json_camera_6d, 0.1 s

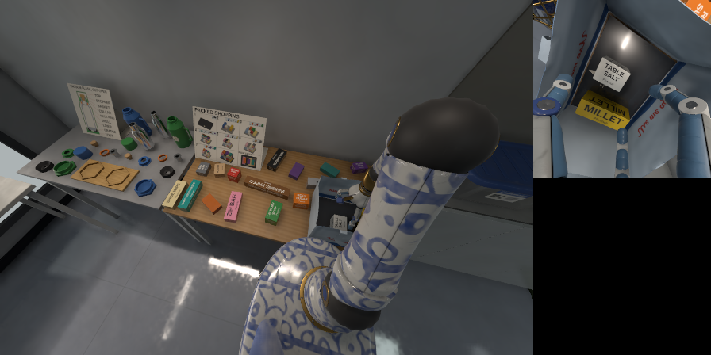R 342 122 725, 1 55 84, 24 -81 53, 108, tips 0 -82 146, 45 26 147, -45 26 147. Base. Camera 846, 0 -57 -82
{"arm": {"position": [0.342, 0.122, 0.725], "rotation": [-0.972, -0.195, 0.134, 0.237, -0.815, 0.529], "gripper": 0.108, "thumb": [0.000, -0.082, 0.146], "index": [0.045, 0.026, 0.147], "middle": [-0.045, 0.026, 0.147]}, "base": [0.000, 0.000, 0.000]}

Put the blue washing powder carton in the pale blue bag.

{"arm": {"position": [0.356, 0.095, 0.706], "rotation": [-0.989, -0.120, 0.085, 0.147, -0.825, 0.545], "gripper": 0.108, "thumb": [0.000, -0.083, 0.146], "index": [0.045, 0.026, 0.147], "middle": [-0.044, 0.026, 0.147]}, "base": [0.000, 0.000, 0.000]}
